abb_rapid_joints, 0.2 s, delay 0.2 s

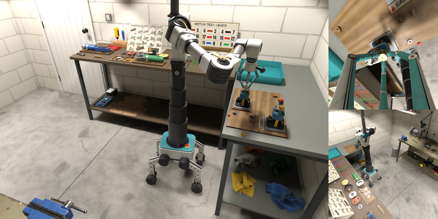R joints 69 52 -78 130 78 -80 -125, 458 -92 1010, 4 25 -97, -93 -36 -13, 22, tips 0 -17 199, 16 9 199, -13 9 199. Torso joints 475. Base. Camera 248 -1418 1658, -21 81 -54, 97 23 -2
MoveAbsJ [68.6,51.6,-78.2,130.4,77.5,-80.0,-125.1], vmax, fine, tool0;
g_MoveTo 21.6;
Set_thumb [0.0,-17.0,198.7];
Set_index [16.4,8.8,198.7];
Set_middle [-13.0,9.2,198.9];
Set_torso [474.9];
Set_base [0.0,0.0,0.0];

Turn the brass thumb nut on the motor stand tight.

MoveAbsJ [65.8,51.2,-75.1,130.0,77.3,-81.5,-68.1], vmax, fine, tool0;
g_MoveTo 6.3;
Set_thumb [0.0,-11.0,196.8];
Set_index [7.4,4.8,195.7];
Set_middle [-6.2,2.2,196.0];
Set_torso [475.7];
Set_base [0.1,0.1,0.0];
